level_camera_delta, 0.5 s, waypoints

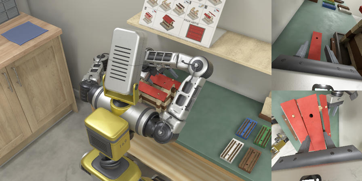R 49 980 1199, 30 87 38, 55 -49 68, 45. L 171 1149 1384, 67 51 -53, -62 0 -78, 56. Base. Camera 1198, -3 66 75, 100 4 0

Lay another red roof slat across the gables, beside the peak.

R488513503501499499490 L500500500 B500500500
